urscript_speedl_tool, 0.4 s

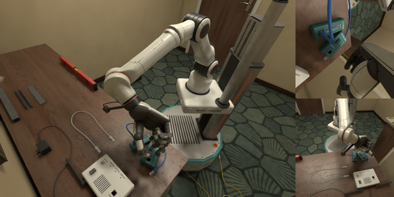R 58 509 245, 21 39 -90, 76 52 40, 12, tips 24 43 155, 24 91 157, 9 62 105, -14 57 94, -30 55 84. Camera 1402, 5 68 73, 100 -7 0

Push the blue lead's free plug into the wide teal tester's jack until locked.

speedl(in_tool([-0.002, 0.011, 0.015, -0.46, -0.05, -0.56]), a=5)
rq_move(232)
set_thumb([0.000, 0.000, 0.000])
set_index([0.000, 0.000, 0.000])
set_middle([0.000, 0.000, 0.000])
set_ring([0.000, 0.000, 0.000])
set_little([0.000, 0.000, 0.000])
